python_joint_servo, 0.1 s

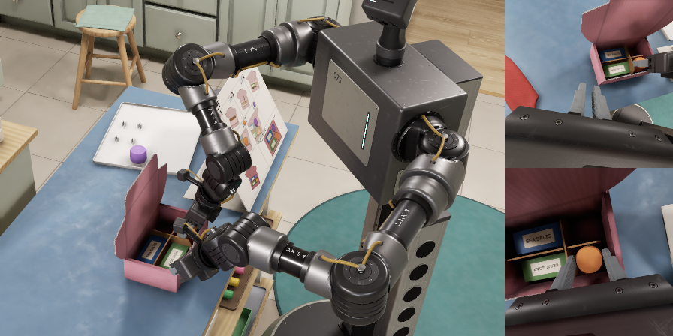R joints 95 -3 -129 107 -72 -18 63, 496 -125 57, 31 -28 -91, -67 -74 0, 48. L joints 82 38 -89 101 -48 -4 -98, 603 104 177, 25 -59 -77, -92 -40 0, 13. Torso joints 791. Base. Camera 1001 1154 1365, -37 -69 -62, -91 42 7
right.servo_j([1.667, -0.056, -2.259, 1.865, -1.259, -0.321, 1.095])
right.gripper.move(0.048)
left.servo_j([1.432, 0.659, -1.546, 1.768, -0.830, -0.065, -1.704])
left.gripper.move(0.013)
torso.move(0.791)
base.move(0.000, 0.000, 0.000)

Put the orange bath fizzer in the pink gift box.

right.servo_j([1.648, -0.060, -2.272, 1.845, -1.247, -0.334, 1.085])
right.gripper.move(0.046)
